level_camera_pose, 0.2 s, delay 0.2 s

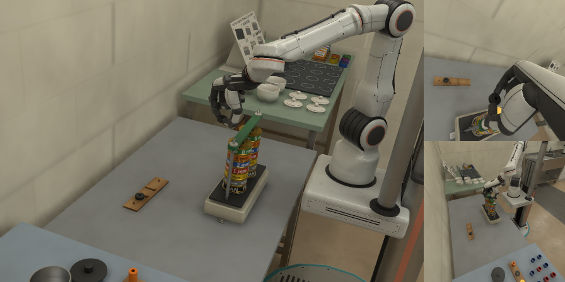R 88 608 1333, -4 100 5, -51 -7 86, 13, tips 24 42 154, 25 88 156, 9 64 89, -14 60 79, -31 59 72. Base. Camera 1688, 4 45 89, 100 -9 0
R522652583496600505449493586013t500500500i500500500m500500500r500500500l500500500 B500500500

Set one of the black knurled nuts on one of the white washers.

R533660579499600505452495588000t501509497i502491496l501500500
